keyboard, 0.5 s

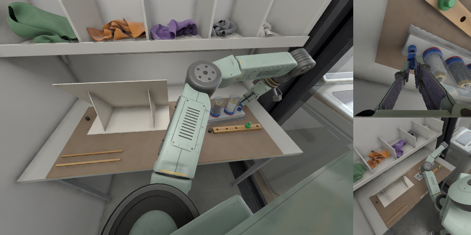R 361 396 495, -22 92 32, -83 0 -56, 10. Base. Head -24 47. Camera 1307, 0 73 68, 100 0 0

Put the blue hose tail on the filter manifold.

> f21 s1 x9
